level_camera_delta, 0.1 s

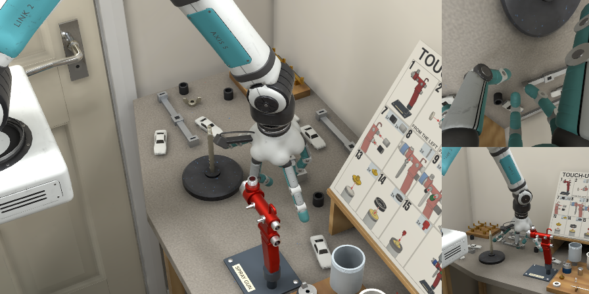R 68 971 1027, 7 97 21, 78 -19 59, 33, tips 0 -25 147, 113 -37 129, 15 20 146, -14 20 147, -113 -37 129. Base. Camera 1030, -3 66 75, 100 4 0

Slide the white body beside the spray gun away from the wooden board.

R500506500500500500501t500500500i501500500m499500500r500500500l500500501 B500500500
